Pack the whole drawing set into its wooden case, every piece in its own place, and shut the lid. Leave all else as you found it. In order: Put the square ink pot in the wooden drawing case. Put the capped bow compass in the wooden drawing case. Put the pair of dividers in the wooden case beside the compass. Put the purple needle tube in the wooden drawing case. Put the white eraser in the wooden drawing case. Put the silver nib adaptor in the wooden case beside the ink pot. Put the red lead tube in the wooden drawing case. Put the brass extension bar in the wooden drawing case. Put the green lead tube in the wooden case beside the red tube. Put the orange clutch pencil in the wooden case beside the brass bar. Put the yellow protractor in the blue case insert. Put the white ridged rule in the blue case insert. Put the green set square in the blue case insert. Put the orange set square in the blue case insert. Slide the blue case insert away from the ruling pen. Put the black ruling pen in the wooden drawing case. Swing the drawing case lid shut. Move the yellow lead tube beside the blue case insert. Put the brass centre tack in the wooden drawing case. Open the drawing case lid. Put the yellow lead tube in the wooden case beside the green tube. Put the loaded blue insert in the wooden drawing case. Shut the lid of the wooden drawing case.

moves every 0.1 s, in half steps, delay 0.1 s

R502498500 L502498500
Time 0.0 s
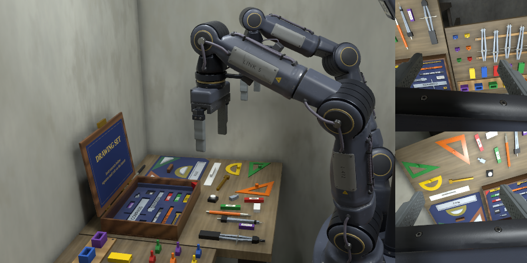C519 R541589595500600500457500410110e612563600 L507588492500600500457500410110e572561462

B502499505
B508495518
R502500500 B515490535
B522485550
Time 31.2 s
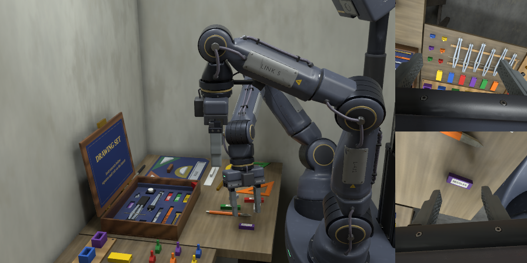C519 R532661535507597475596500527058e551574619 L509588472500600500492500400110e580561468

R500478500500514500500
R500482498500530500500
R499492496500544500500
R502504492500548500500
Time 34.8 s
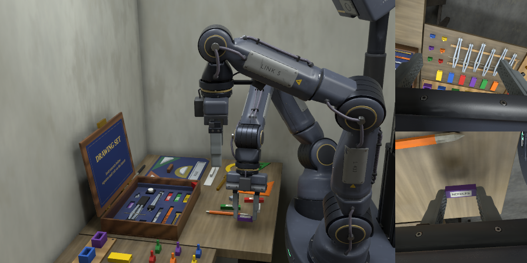C519 R530661534493597475597500474043e557569613 L509588472500600500492500400110e581561468

R409460539500542500500
R387482549500554500500
R378492551500562502500
R378498551502566502500
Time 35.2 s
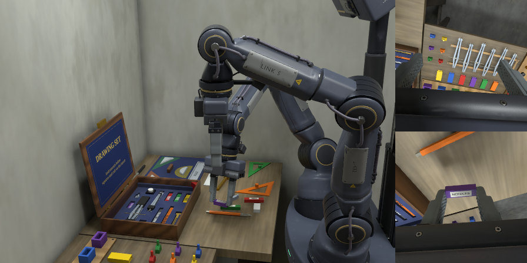C519 R507654543485597479580499440043e558568615 L509588472500600500492500400110e581561468

R378498553502570500500
R376500552502574500500
R378500551500574502500e453526471
R383500548500570502500
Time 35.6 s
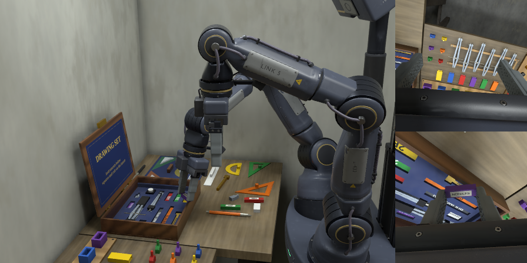C519 R482654554477597490540500408043e550572610 L509588472500600500492500400110e581561468

R387498547502564502500
R396498542502556502500
R407500539500546502500
R412504538500540502500
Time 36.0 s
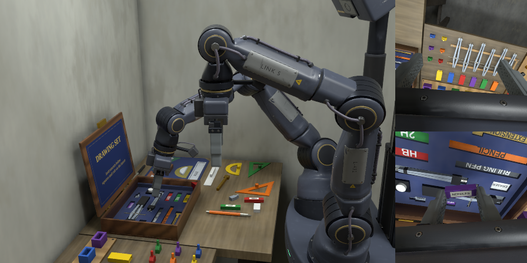C519 R460654563475597500500500400043e540580603 L509588472500600500492500400110e581561468

R421510534500534502500
R432522528502528502500
R446532523502520500500
R466538515500512500500
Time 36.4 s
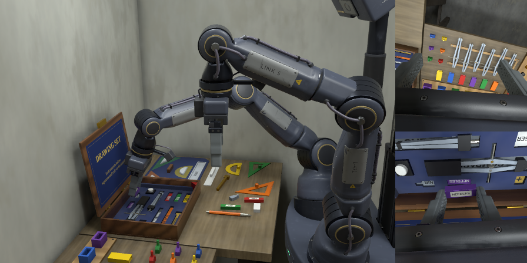C519 R445658569475597506480501402043e530590597 L509588472500600500492500400110e581561468

R486538509
R499528504
R502518500
R502508500
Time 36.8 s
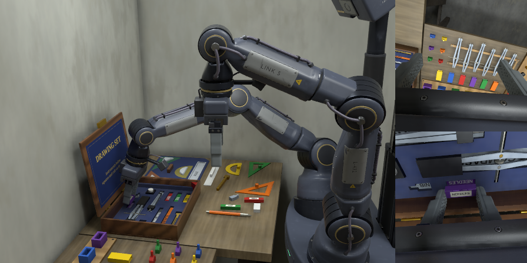C519 R443665570475597506478500403043e528593597 L509588472500600500492500400110e581561468

hold
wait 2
R502500500
R502504500
R503508503
